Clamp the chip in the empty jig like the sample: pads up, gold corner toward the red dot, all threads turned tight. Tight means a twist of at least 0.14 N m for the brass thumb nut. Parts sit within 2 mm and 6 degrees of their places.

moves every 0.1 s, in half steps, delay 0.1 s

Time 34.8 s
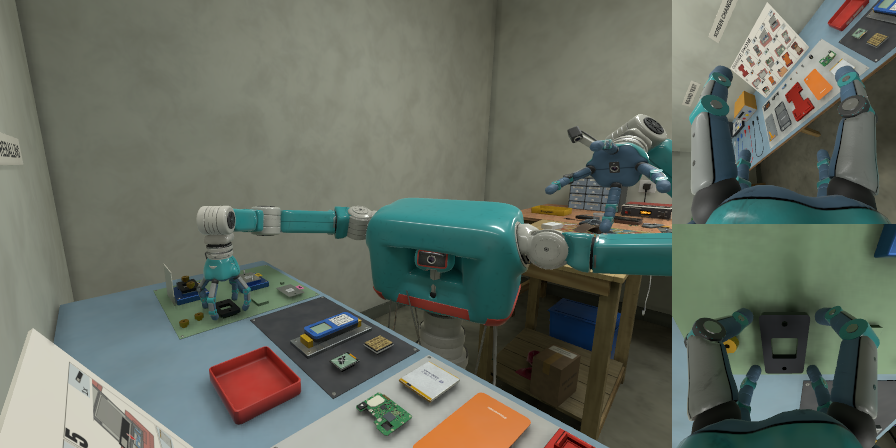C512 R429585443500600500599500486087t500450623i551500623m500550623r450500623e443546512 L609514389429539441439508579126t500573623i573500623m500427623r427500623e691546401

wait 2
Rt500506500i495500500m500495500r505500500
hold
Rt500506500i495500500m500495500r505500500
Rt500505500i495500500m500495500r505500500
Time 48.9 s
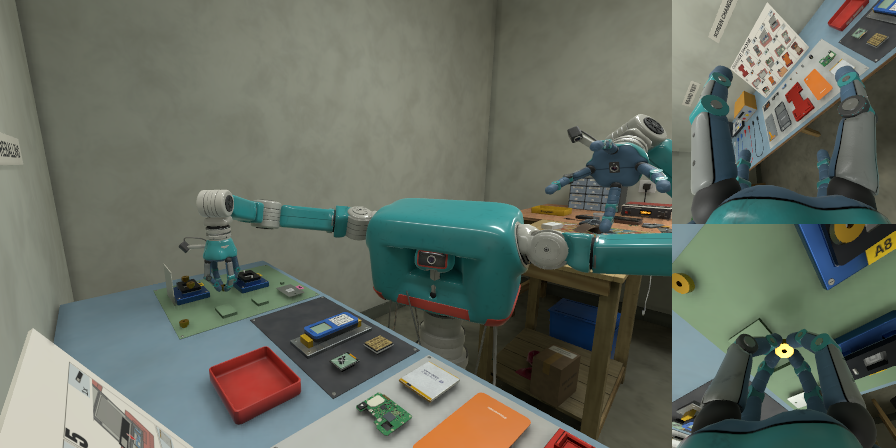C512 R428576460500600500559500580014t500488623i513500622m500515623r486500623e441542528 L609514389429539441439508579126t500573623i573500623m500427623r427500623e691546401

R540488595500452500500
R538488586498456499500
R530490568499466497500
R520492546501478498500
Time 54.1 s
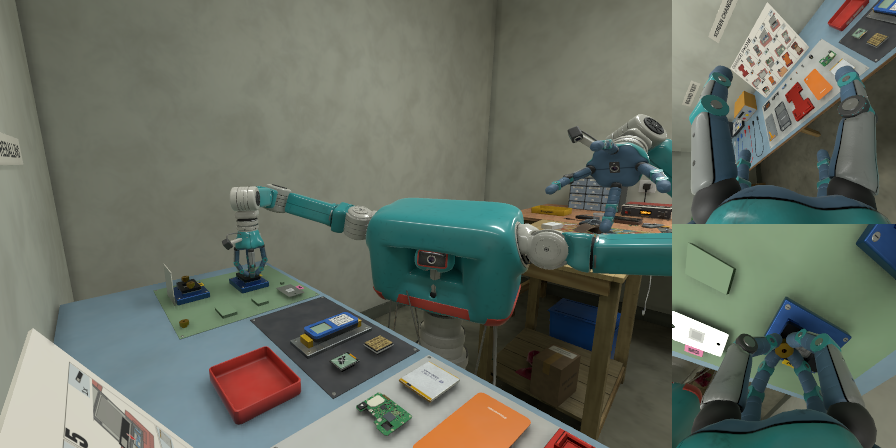C512 R437577481500600499473501596013t500488623i513500623m500514623r486500623e445533552 L609514389429539441439508579126t500573623i573500623m500427623r427500623e691546401

R500498500500504500500
Rm499481489
Rm499481489
Rt500511494i487500493m499485492r515500492
R500498500500496500500t500504498i495500498m500495498r505500498
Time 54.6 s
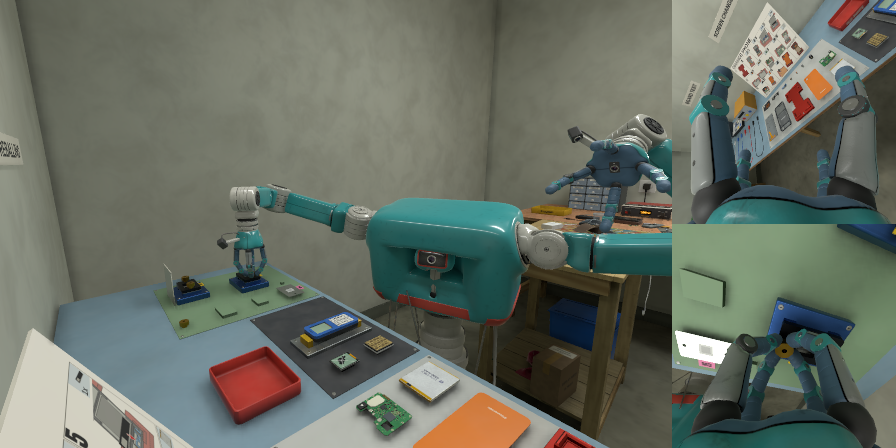C512 R437577480500600500484500599013t500488623i513500623m500514623r486500623e445533551 L609514389429539441439509579126t500573623i573500623m500427623r427500623e691546401

R500498500500492500500t500499500i501500500m500501500r499500500
R501498503500486500500t500498500i502500500m500502500r498500500
R501498503500474500500t500497500i503500500m500503500r497500500
R500498500500438500500t500496500i504500500m500504500r496500500
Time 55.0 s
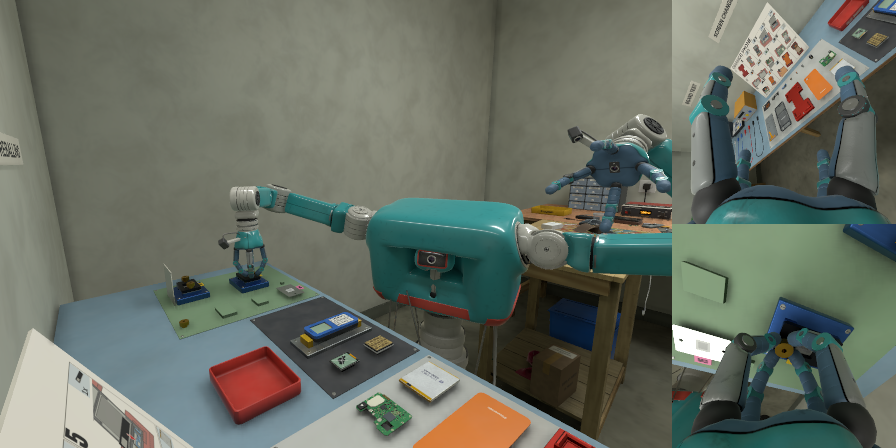C512 R437577481500600500472500596019t500485624i515500623m500517623r484500623e445533552 L609514389429539441439509579126t500573623i573500623m500427623r427500623e691546401

R500498500500402500500t500493500i506500500m500505500r494500500
R502496501500386500500i504500500m500503500r496500500
R501496503500382500500t500497500m500501500r498500500e501498503
R502496501498380499500
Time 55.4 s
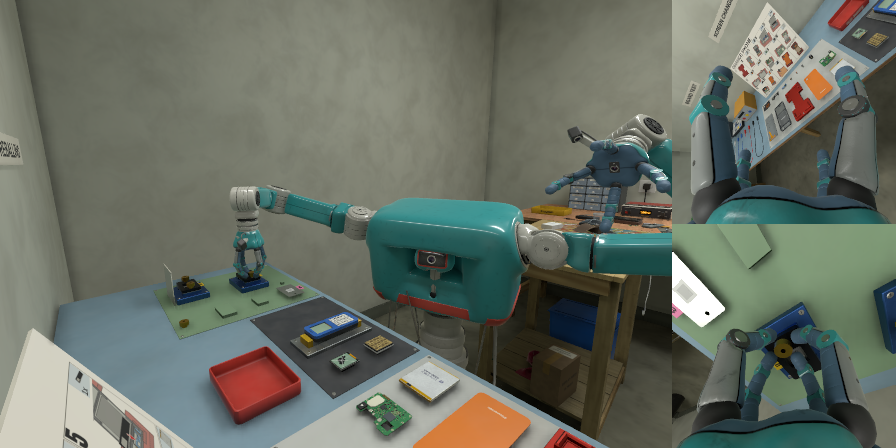C512 R437577481500600500412500547029t500479624i520500623m500521623r479500623e445534551 L609514389429539441439509579126t500573623i573500623m500427623r427500623e691546401

R502496501498380499500
R500498500500380500500
R499498502500380500500
R502496501500380500500
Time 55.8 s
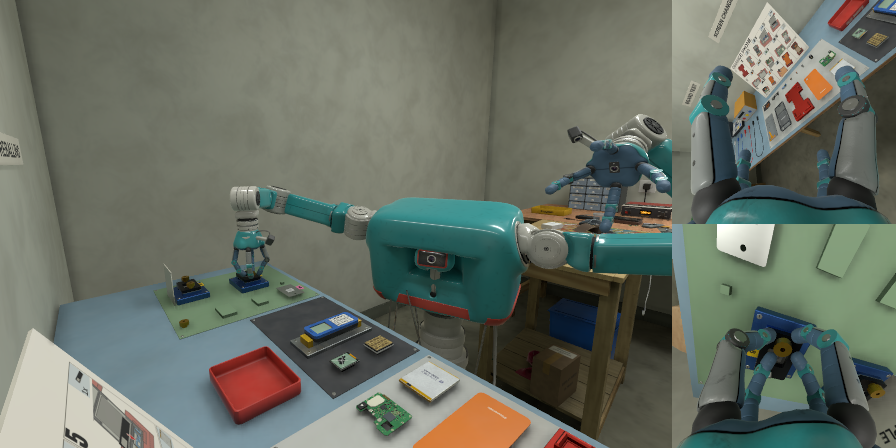C512 R437577480500600500408500460028t500479624i520500623m500521623r479500623e444534551 L609514389429539441439509579126t500573623i573500623m500427623r427500623e691546401

R502498501500380500500e501496498
R500498500500382500500
R500496500500382500500
R501496503500380500500
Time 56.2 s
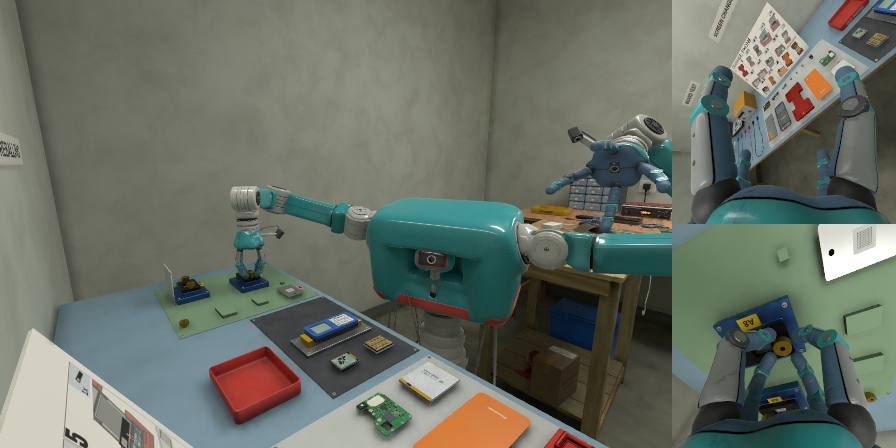C512 R437577480500600500473500404028t500479624i520500623m500521623r479500623e444534551 L609514389429539441439508579126t500573623i573500623m500427623r427500623e691546401

R502496501500380500500
R502498501500380500500
R500498500501380498500
R499498502501380498500
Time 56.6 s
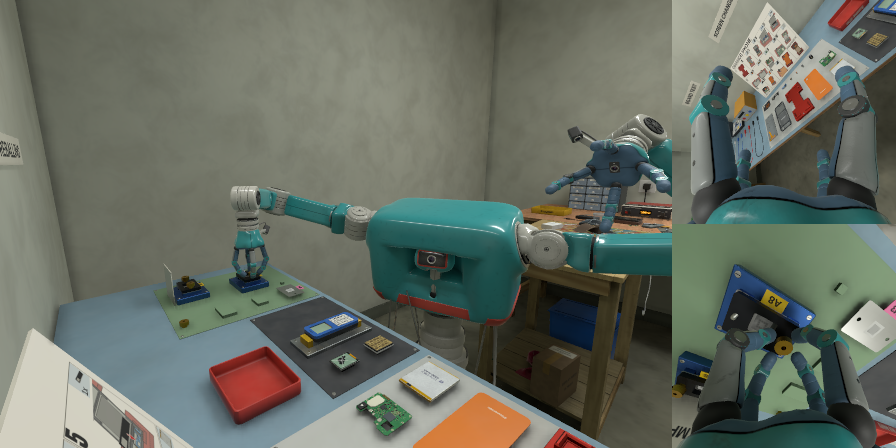C512 R437577480500600500559500419028t500479624i520500623m500521623r479500623e444536551 L609514389429539441439509579126t500573623i573500623m500427623r427500623e691546401

R500498500498380499500e501500503
R502496501498382499500
R502496501500382500500
R502498501500382500500
